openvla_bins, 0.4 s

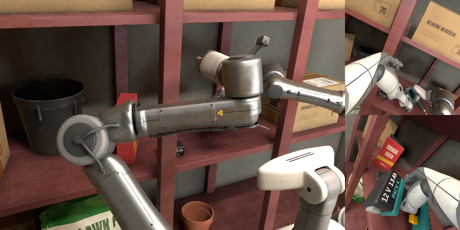R 178 4 1188, -28 84 46, -91 -39 16, 35, tips 14 23 134, 26 74 135, 6 74 135, -11 74 131. L 146 -123 868, 43 8 90, 80 43 -42, 104, tips 9 10 133, 25 -112 135, 7 -113 135, -11 -113 131. Camera 612, 4 -92 -39

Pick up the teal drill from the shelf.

169 99 93 108 173 180 51 128 128 128 128 128 128 128 128 128 128 128 128 163 143 168 133 146 171 255 128 128 128 128 128 128 128 128 128 128 128 128
